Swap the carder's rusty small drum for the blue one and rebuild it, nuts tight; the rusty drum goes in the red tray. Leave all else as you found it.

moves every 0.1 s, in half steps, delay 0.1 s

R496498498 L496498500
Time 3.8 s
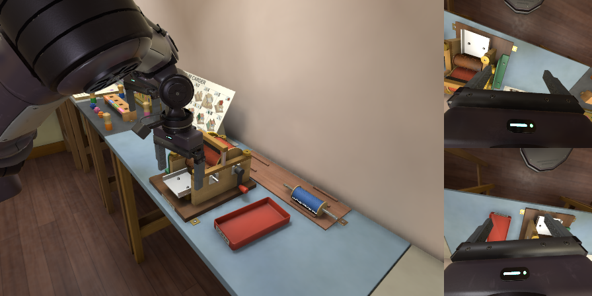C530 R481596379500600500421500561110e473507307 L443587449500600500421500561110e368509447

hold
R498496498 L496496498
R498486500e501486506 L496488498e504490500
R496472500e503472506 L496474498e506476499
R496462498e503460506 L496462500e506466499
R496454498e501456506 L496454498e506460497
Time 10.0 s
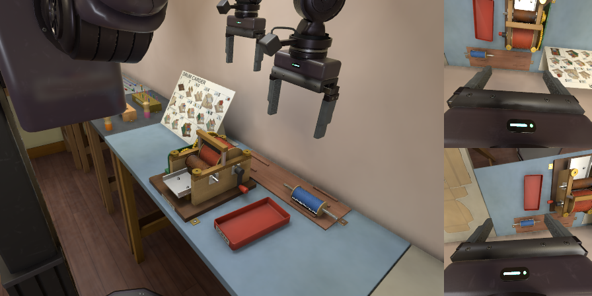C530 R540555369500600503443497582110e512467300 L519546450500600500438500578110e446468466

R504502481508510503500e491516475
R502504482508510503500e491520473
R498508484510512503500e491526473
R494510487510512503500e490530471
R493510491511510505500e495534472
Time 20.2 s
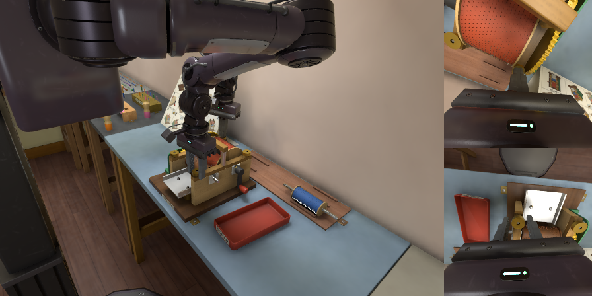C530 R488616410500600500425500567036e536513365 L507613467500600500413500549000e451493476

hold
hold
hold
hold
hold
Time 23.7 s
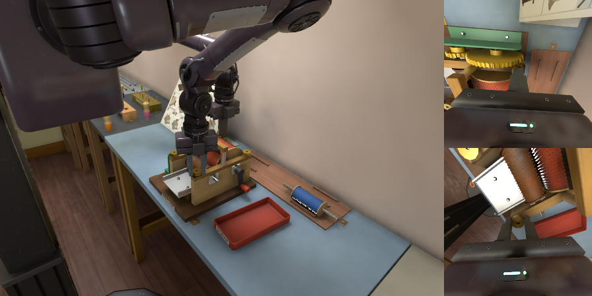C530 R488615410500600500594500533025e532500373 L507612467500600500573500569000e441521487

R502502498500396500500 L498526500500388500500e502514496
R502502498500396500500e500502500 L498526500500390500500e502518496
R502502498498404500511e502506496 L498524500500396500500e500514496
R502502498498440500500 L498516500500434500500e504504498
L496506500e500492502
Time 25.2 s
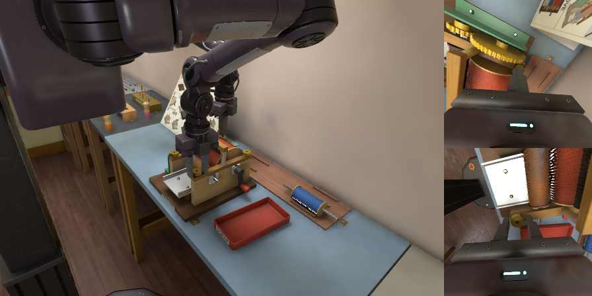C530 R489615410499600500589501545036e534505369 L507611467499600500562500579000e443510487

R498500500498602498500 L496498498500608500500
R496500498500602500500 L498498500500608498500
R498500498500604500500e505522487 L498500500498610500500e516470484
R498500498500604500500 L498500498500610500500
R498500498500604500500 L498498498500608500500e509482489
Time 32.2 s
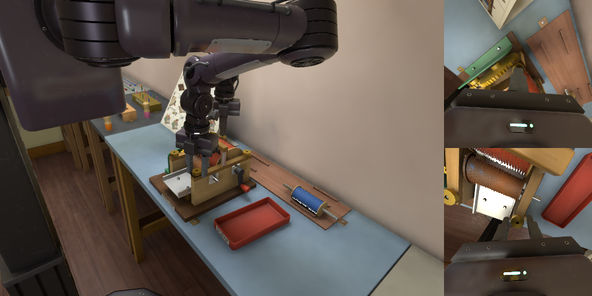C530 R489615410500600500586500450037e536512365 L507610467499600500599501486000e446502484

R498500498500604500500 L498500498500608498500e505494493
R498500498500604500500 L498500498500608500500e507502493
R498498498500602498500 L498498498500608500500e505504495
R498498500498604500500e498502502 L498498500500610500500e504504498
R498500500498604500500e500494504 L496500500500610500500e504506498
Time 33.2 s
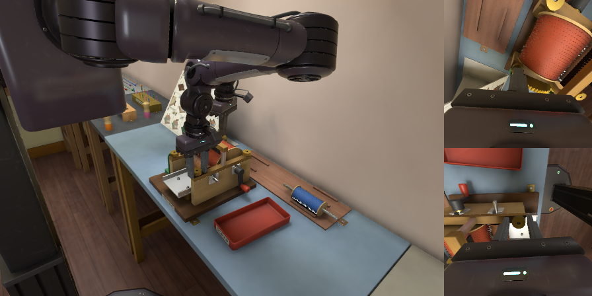C530 R489615410500600500419500441037e536518362 L507610467499600500439499421000e446499483

R498500498500604500500e500496502 L498500500500608500500e505500495
R498500498500604500500 L498500498500610500500
R498498498500604500500 L498498498500610500500
R498498498500604500500e499518492 L498496498500610500500
R498500498500596500480 L498500498500602500500
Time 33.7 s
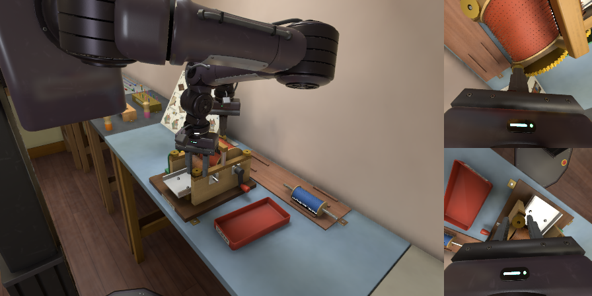C530 R489615410500600500407500536037e536521361 L507611467499600500401499512000e448496481

R498500500500560500500 L498506498500562500500
L496514500500520500500
L496518500
L498516500
L498516498
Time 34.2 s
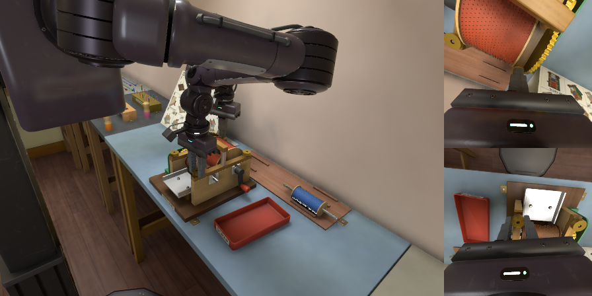C530 R488615410500600500425500567025e536523360 L507612467500600500413500549000e450493478

hold
hold
R500500498500456500500 L498518500500454500500
R500500498500412500500e499482510 L498518500500406500500
R500500498498396500500 L498518500500390500500
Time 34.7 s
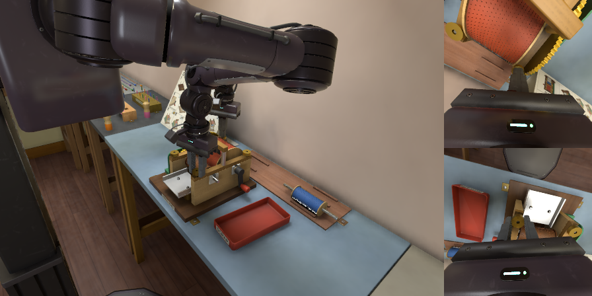C530 R488615411500600501412499548025e536523360 L507612467500600500404500527000e449495479

R500500498500394500500 L498518498500388500500e487558524
R500500498500394500500 L498518500500388500500e485560524
R502500498500394498500 L498518500500388500500e488554518
R502500498500394498500e500476514 L496518498500388500500e491546511
R502500498500396500500 L496518498500388500500
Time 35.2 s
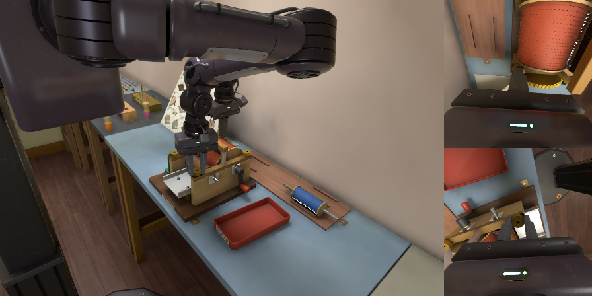C530 R488615411499600500412500452025e536517363 L507612467500600500428500431000e445506485

R502500498500398500500e498474514 L496518498500388502500e500534500
R502500498500396500500 L498518498500388502500
R502500498500396500500 L498518498500388500500
R502500498502396500500e498472514 L498518498500388500500
R502500498502396500500 L498518498500388500500
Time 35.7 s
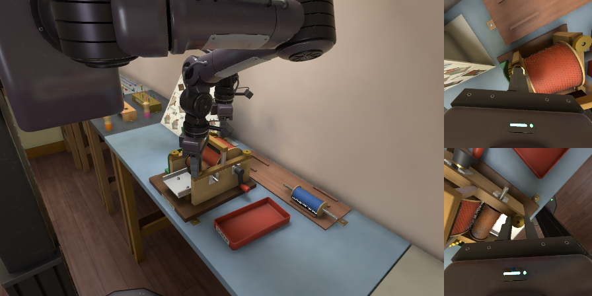C530 R488615410499600500492499400025e535511366 L507612467500600500524500403000e443513487

R502500500500396500500 L498518498500390500500
R502500500500396500500 L498518498500388502500
R502500500502396500500e492472517 L498518498500388502500e500524496
R502500500502396500500 L498518498500388500500e500508498
R502500500500396500500 L498518498500388500500e498512498
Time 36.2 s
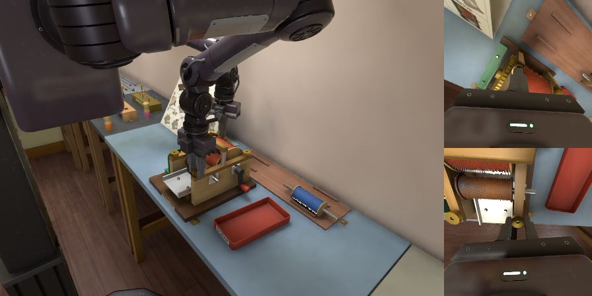C530 R488615410500600499579500439025e533503370 L507612467500600500596500472000e441520487

R502500500500396500500e497492504 L498518498500388500500e502512496
R502500500500396500500 L498518498500388500500e503512496
R502500500500396500500e500500500 L498518498500390500500e505508495
R500500500500396502500e502504496 L498518498500390500500e502512496
R500500500500396502500e502504496 L498518498500388500500e505508495
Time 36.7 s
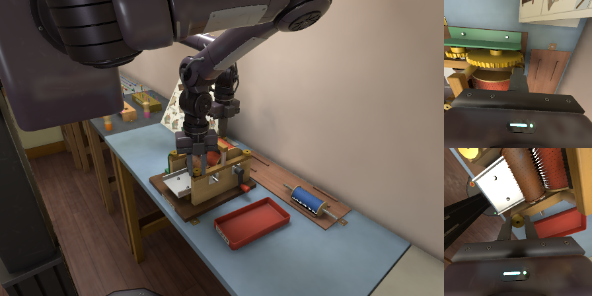C530 R488615410500600499594500533025e532499373 L507612467500600500573500568000e441520487

R500500500500396500500e500502500 L498518498500388500500e503514496
R500500500500396500500 L498518498500388500500e503512496
R500500500500404502511e502502498 L498518498500396500500e500508498
R500502500500440500500 L498510498500434500500e502504498
L498502498e500496500
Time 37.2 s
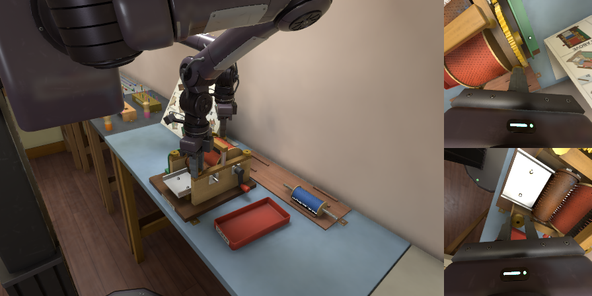C530 R488615410500600500531500595025e532499373 L507612467500600500484500599000e441520487

L498494498e502488500
R500500500 L498488500e502484500
L498488498
R496498497500508500500 L496492497500506500500
R496498497500544500500 L496496497500546500500e507474495
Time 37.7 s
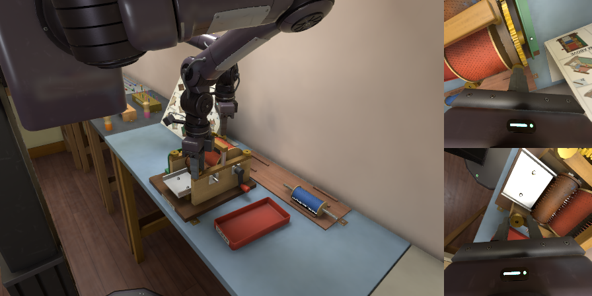C530 R489615411500600500528500596036e532499373 L507611467500600500481500598000e441517488

R498498498500582500500 L496498498500588500500e515462492
R500500498500600500500 L500498500500604500500
R500500498500604500500 L500500500500608500500e513470488
R498500500500604500500 L498500498500610500500
R498500498500604500500 L496498498500608500500
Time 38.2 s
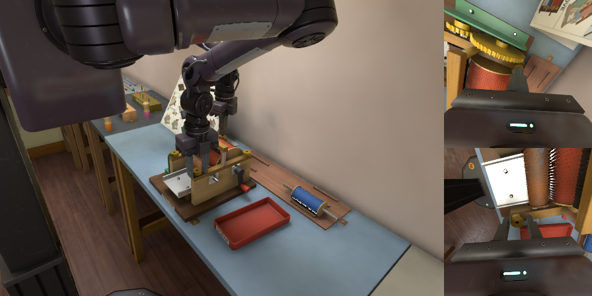C530 R489615410500600500589500545036e534505369 L507610467499600500562500579000e443509487

R498500498500604498500 L496498498500608500500
R498500498500604498500 L498498498500610500500
R498500498500604500500 L498498498498610500500
R498500498500604500500e503522488 L498500498498608500500
R498498500500602500500 L498500500500608500500e509482489
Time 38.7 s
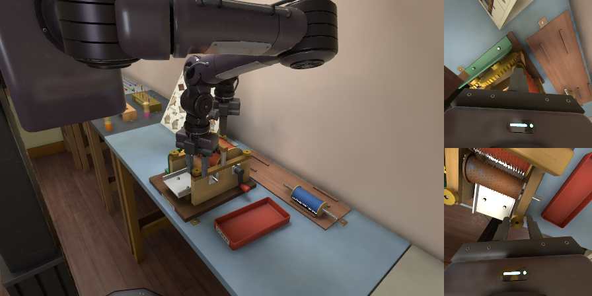C530 R489615410499600500586500450036e536513364 L507610467499600500599501486000e445502484

R498498500500602500500 L498498500500608498500e505492493
R496500498500604500500 L496500498500608500500e504506498
R498500500500604498500 L498498500500610500500e504506498
R498500500498604498500e498498504 L498500498500608500500e503506496
R498498498500604500500e500492504 L498498498500608500500e502502500
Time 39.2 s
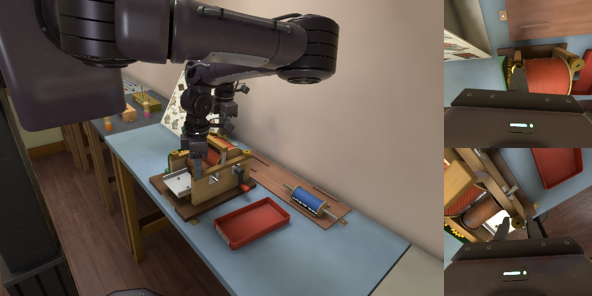C530 R489615410500600500505500400036e536519361 L507610467499600500538501408000e446499483

R498498498500604500500 L496500498498610500500e504506498
R498500498500604500500e500500500 L496500498498610500500e504506498
R498500500500604500500e500496504 L498498498500608500500e506504497
R498500500500602500500 L498498500500608500500e505504495
R498498498500602500500e500500502 L498498500500608500500e506500497
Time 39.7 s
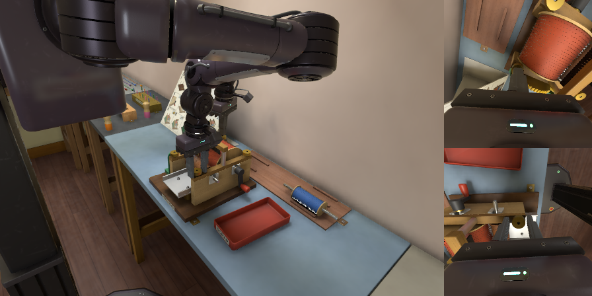C530 R489615410500600500419500441036e536518362 L507610467499600500440500420000e446499483

R498500498500604500500e500496504 L498500498500610500500e504498498
R498498498500604500500 L498498498498610500500
R498498498498604500500 L498498498498610500500
R498500498500604500500 L498498498500610498500
R498500500500596500481e499514494 L498500498500600498500
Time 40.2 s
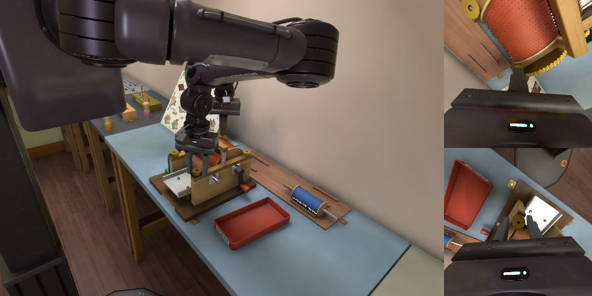C530 R489615410500600500406500535036e536521361 L507610466499600500401499513000e448496481

R498498498500560500500 L498506500500562500500
R498498500 L498514500500522500500
R498500500500504500500 L496518500
L498516498
hold
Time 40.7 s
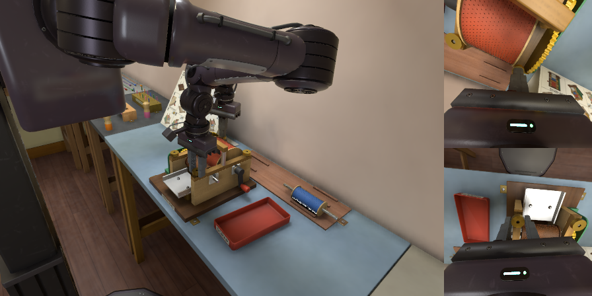C530 R488615411500600500426500567027e536523360 L507612467500600500413500549000e450493478

hold
hold
L496516500
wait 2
R500500498498454500500 L496518500500452500500
R500500498500410500500 L498518500500406500500
R500500498500396498500e501480510 L496518498500390500500
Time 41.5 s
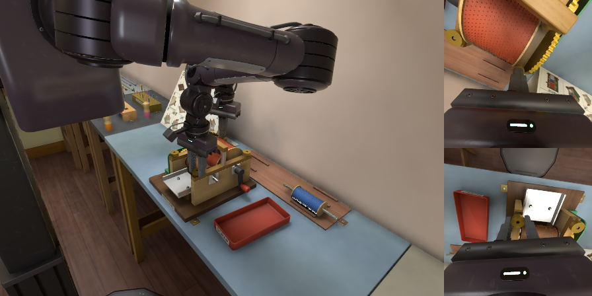C530 R488615411500600500417499556027e536522360 L507612467500600500407500537000e449495479

R500500496500396498500 L496518498500388500500
R502500496500394500500 L496518498500388500500
R502500496500396500500e499472512 L496518498500390500500
R502500498500396498500 L496518498500388500500
R502500498500394498500 L496518498500388500500
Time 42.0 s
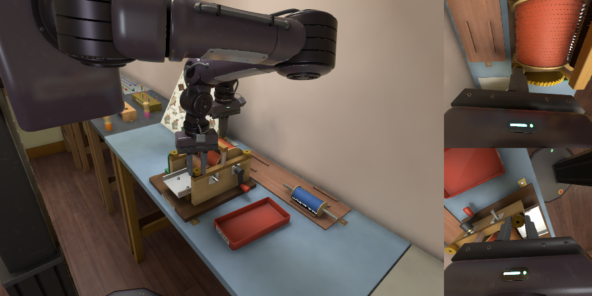C530 R488615411499600500407499462027e536516363 L507612467500600500421500439000e446503484

R502500498500396500500 L496518498500388500500
R502500498500396500500e499472512 L496518498500388502500
R502500498500396500500 L496518498500388500500
R504500498500396500500 L498518496500388500500
R504500498502396500500 L498518496500388502500
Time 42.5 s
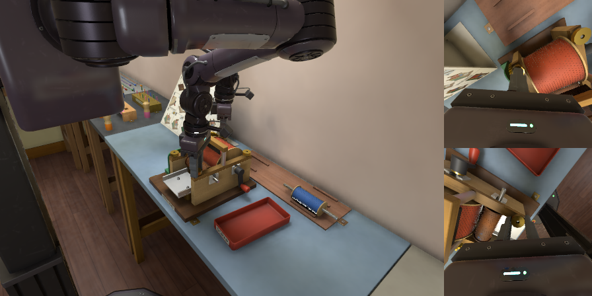C530 R488615410499600499482499402027e535510366 L507612467500600500513500401000e443512487

R504500500502396500500e494472515 L498518496500390500500
R502500500502396500500 L498518498500388500500
R502500500502396500500 L498518500500388502500e498528496
R502500500502396500500 L496518500500388502500e503512496
R502502500502396500500 L496518498500388500500e502510498
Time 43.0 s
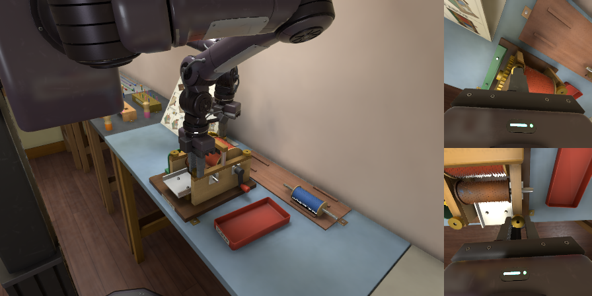C530 R488615410500600499572499431027e533503370 L507612467500600500592500462000e441519487

R502502500500396502500e497490504 L496518498500388500500e500510498
R502502500500396502500 L496518498500388500500e503516496
R502502500500396502500e500500498 L496518498500388502500e500510496
R500502500500396502500e503506496 L496518498500388500500e504506498
R500502500500396502500e500500500 L496518498500388500500e502510498
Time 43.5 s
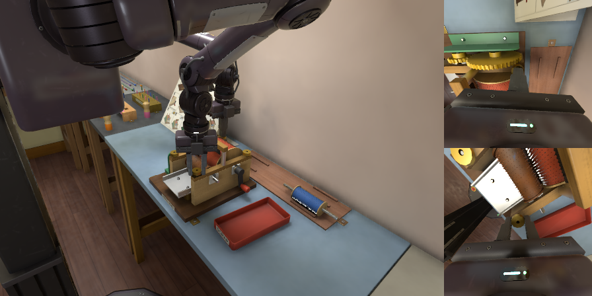C530 R488615410500600499597500523027e532499373 L507612467500600500579500561000e441519487

R500502500500396502500e502502498 L496518498498390500500e502510498
R500502500500396502500e502502498 L496518498500390500500e503514496
R500502500500404502510e503508496 L496518498500396500500e502512498
R500502500500440502509 L498510498500434500500e502502498
L498502496e504494498
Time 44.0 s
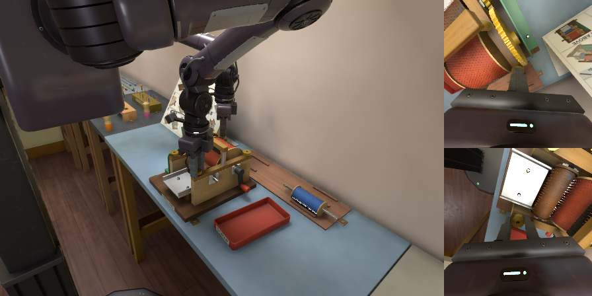C530 R488615410501600500536500593027e532499372 L507612467500600500490500600000e441520487

L498494496e502486500
L498488496e504484500
R498500498 L496488500500498500500e502488500
R496496497500508500500 L496492498500506500500e504490498
R494498499500544500500 L496496497500546500500e513472492
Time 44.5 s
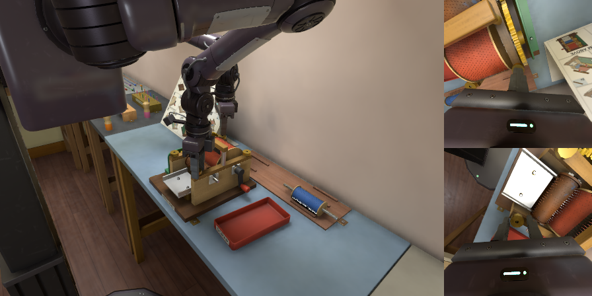C530 R489615410500600500527500596036e532499372 L507610467500600500480500598000e441516488

R496498498500584500500 L498498498500588500500
R500500498500600500500 L500498500500606500500e515468490
R500502498500602498500 L498500498500608500500
R500500500500604498500 L498498498500608500500
R498498500500604500500 L498498498498608500500
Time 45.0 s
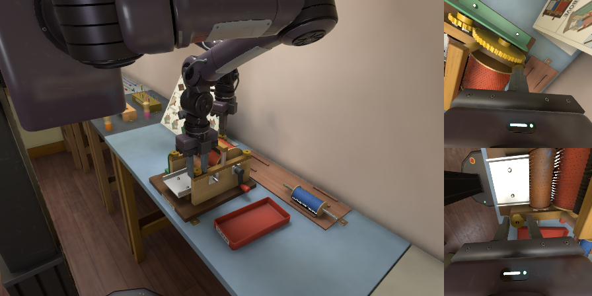C530 R489615410500600500584500554036e534505369 L507610467499600500553500585000e443508486

R496498498500604500500 L496500498498610500500
R496500498500604500500 L498500498500608500500
R498500498500604500500 L498498498500608498500
R500500498500604500500e501520490 L498498498500610498500
R498500500500604500500 L498498500500610500500e512488486
